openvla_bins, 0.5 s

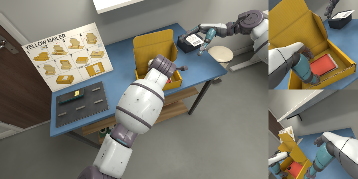R 308 -239 699, -67 67 34, -45 -72 53, 119, tips 21 -14 152, 30 129 154, 5 130 154. L 126 -70 740, 12 51 85, 22 83 -52, 77, tips 22 -10 154, 30 -107 155, 5 -108 155. Base. Camera 1426, -12 -54 -83

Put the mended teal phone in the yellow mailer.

128 128 128 128 128 128 255 128 128 128 128 128 128 128 128 128 127 120 79 128 128 128 163 128 128 128 128 128 128 129 129 128 128 128 128
